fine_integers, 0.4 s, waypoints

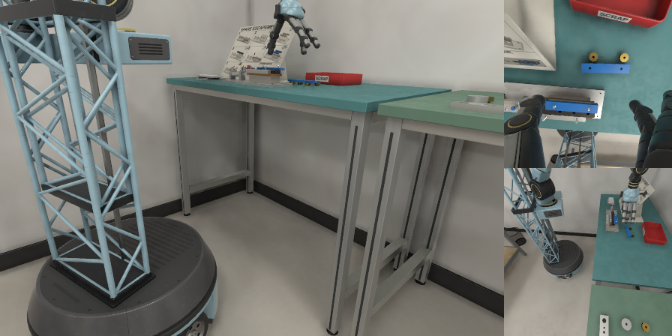R 640 -277 991, 2 0 -100, -28 -96 0, 152, tips 0 -89 176, 30 125 157, 0 87 178, -30 124 157. Base. Camera -510 -825 951, 80 49 -35, 53 -85 1
64035,-27723,99087,31088,-4469,276,15230,0,-8928,17639,3034,12451,15708,0,8673,17836,-3034,12428,15670,0,0,0

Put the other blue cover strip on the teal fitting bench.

61024,-22730,97311,31089,-4886,183,15230,0,-8965,17589,3034,12432,15770,0,8643,17874,-3034,12388,15722,-2,-1,-3
